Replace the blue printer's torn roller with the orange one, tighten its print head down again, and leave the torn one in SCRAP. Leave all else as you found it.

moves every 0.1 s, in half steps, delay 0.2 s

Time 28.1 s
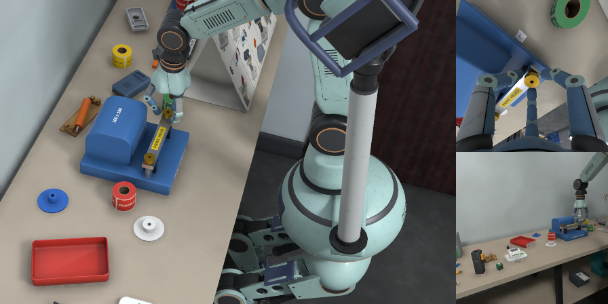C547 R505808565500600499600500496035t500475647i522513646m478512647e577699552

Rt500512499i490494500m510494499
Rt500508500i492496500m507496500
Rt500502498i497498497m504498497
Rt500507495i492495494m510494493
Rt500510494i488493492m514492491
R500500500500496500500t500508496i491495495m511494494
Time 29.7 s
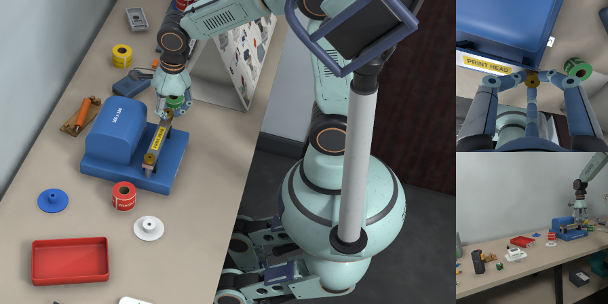C547 R505808564500600500533500594021t500482645i516510645m484509646e577699552

R498498500500382498500
R500498500498382500500
R500498500498382500500
R500498500500382500500
R500498498500382500500
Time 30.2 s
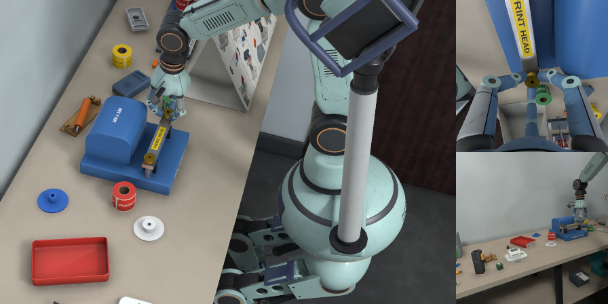C547 R505808565501600501430500571021t500482645i516510645m484509646e577699552

R500498498500384500500
R500498500500382498500
R500498498500382498500
R500498498500384500500
R500498500498384500500
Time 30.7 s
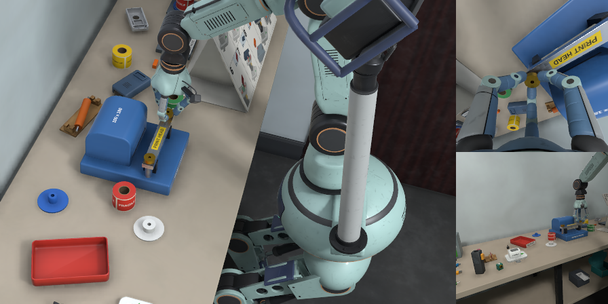C547 R505808565500600501405500468021t500482645i516510645m484509646e577699552

R500498500500382498500
R500498500500384498500
R500500500500384500500
R500500500500384500500
R502498500500382500500
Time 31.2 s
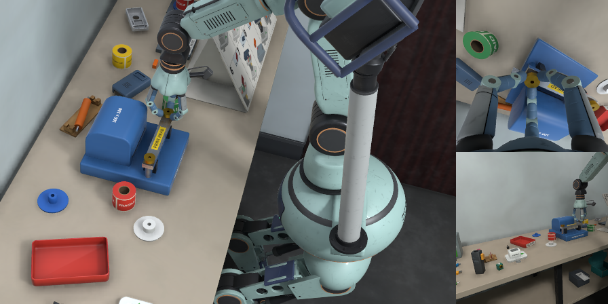C547 R505808565500600501487501401021t500482646i516509645m484509646e577699552

R500498500498382500500
R500496500498384498500
R500496500500396500500
R500498500500438500500
hold
